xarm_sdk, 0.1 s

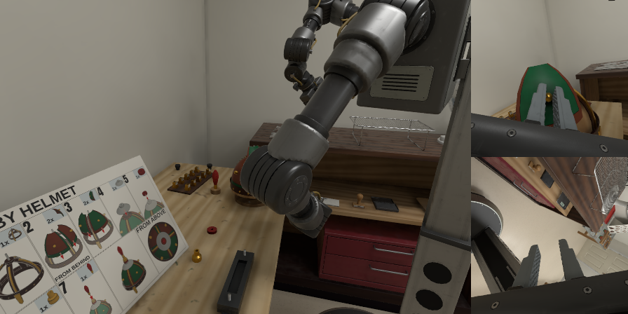R 344 -195 341, -49 -50 -71, -8 -79 61, 29. L 393 179 205, 81 -56 20, -45 -80 -39, 12. Base. Camera -79 914 524, 59 -74 -33, -78 -63 1
right.set_servo_cartesian([344.2, -195.4, 340.6, 139.5, 20.0, -22.1])
right.set_gripper_position(221)
left.set_servo_cartesian([393.4, 178.6, 205.0, -62.8, -63.7, -149.3])
left.set_gripper_position(90)
base.move(0.0, 0.0, 0.0)

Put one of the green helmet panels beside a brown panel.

right.set_servo_cartesian([344.2, -195.4, 340.5, 139.5, 20.0, -22.1])
left.set_servo_cartesian([391.8, 177.7, 201.8, -62.9, -63.8, -149.1])
left.set_gripper_position(0)
base.move(-0.1, 0.0, 0.0)
